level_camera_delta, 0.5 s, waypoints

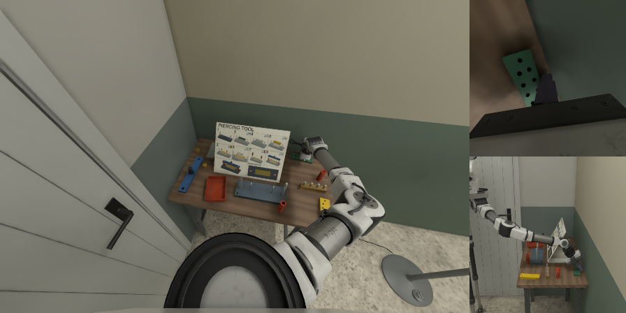R 389 682 628, 17 82 54, 25 -57 78, 0. Base. Head 0 49. Camera 704, 0 75 66, 100 0 0

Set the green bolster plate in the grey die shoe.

R493501461486500504501
